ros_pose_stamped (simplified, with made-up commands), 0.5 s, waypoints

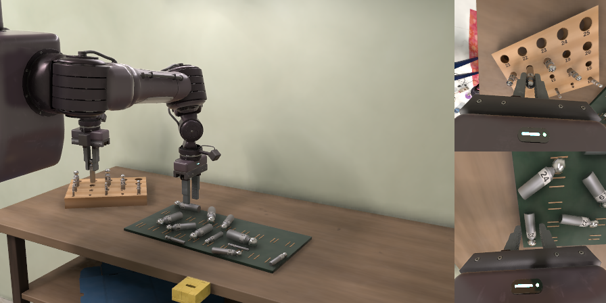R 615 -132 50, 1 0 -100, -100 2 -1, 37. L 593 226 96, 0 0 -100, 18 -98 0, 16. Base. Camera -659 -928 586, 85 45 -25, 47 -88 2
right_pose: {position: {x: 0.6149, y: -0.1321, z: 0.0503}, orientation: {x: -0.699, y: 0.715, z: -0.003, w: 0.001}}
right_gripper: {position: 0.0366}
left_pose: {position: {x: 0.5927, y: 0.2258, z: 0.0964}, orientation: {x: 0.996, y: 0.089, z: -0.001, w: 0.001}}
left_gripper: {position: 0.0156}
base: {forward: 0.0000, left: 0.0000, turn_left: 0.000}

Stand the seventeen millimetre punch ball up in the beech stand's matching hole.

right_pose: {position: {x: 0.6147, y: -0.1306, z: 0.0470}, orientation: {x: -0.699, y: 0.715, z: -0.003, w: 0.001}}
left_pose: {position: {x: 0.5924, y: 0.2260, z: 0.0935}, orientation: {x: 0.996, y: 0.089, z: -0.001, w: 0.002}}
left_gripper: {position: 0.0000}
base: {forward: 0.0001, left: -0.0001, turn_left: 0.000}
